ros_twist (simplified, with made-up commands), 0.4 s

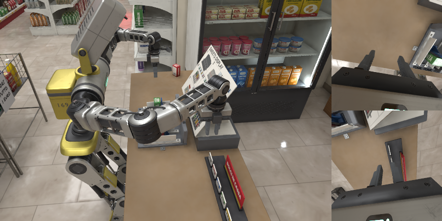R 532 -262 204, 0 0 -100, 100 0 0, 24. L 342 340 150, 0 0 -100, 0 -100 0, 65. Base. Camera 296 -941 844, 7 79 -61, 100 -9 -1

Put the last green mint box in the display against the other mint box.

right_twist: {linear: {x: -0.001, y: 0.000, z: -0.009}, angular: {x: 0.00, y: 0.00, z: 0.00}}
right_gripper: {position: 0.024}
left_twist: {linear: {x: 0.009, y: 0.002, z: 0.000}, angular: {x: 0.00, y: 0.01, z: 0.00}}
left_gripper: {position: 0.065}
cmd_vel: {linear: {x: 0.044, y: 0.000}, angular: {z: 0.001}}
